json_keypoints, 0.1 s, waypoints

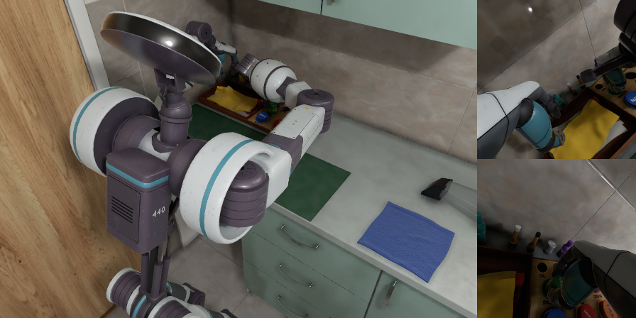R 836 191 64, 0 0 -100, 85 -53 1, 26, tips 22 35 153, 31 80 154, 5 83 154. L 817 419 166, 0 1 -100, -97 25 0, 31, tips 21 -32 153, 30 -84 155, 6 -84 154. Base. Camera -392 -560 1004, 59 46 -66, 58 -81 -5
{"right": {"points": [835.1, 191.1, 183.8, 816.2, 202.7, 63.7, 855.0, 178.6, 64.0], "thumb": [22.1, 35.2, 153.1], "index": [30.7, 79.9, 154.4], "middle": [5.5, 82.6, 154.5]}, "left": {"points": [816.0, 418.7, 286.0, 791.9, 425.6, 166.0, 841.1, 413.1, 166.1], "thumb": [21.4, -32.5, 153.0], "index": [29.7, -83.6, 154.9], "middle": [5.7, -83.8, 154.3]}, "base": [0.0, 0.0, 0.000]}

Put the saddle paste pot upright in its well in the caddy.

{"right": {"points": [836.5, 195.1, 183.9, 823.8, 202.8, 63.8, 849.9, 186.6, 63.9], "thumb": [22.0, 47.1, 150.1], "index": [29.7, 73.8, 152.3], "middle": [6.5, 77.6, 152.5]}, "left": {"points": [816.2, 418.6, 285.9, 792.0, 425.6, 165.9, 841.2, 413.0, 166.0], "thumb": [21.5, -32.3, 153.1], "index": [29.7, -82.9, 154.4], "middle": [5.6, -83.4, 153.9]}, "base": [0.2, 0.0, 0.000]}
